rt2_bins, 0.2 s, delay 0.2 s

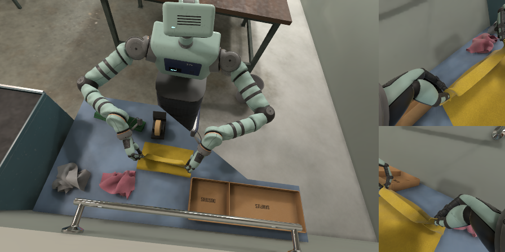R 605 -126 74, 10 51 -86, 98 8 16, 0, tips 12 36 105, 18 43 106, 3 41 106. L 618 95 59, 7 -32 -94, -97 18 -13, 0, tips 14 -35 103, 18 -47 105, 3 -47 104. Base. Camera 810 31 875, -44 5 -90, -11 99 11

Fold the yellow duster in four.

0 112 128 116 131 120 137 255 128 128 128 128 128 128 128 128 128 115 128 119 131 124 128 255 128 128 128 128 128 128 128 128 128 128 128 128
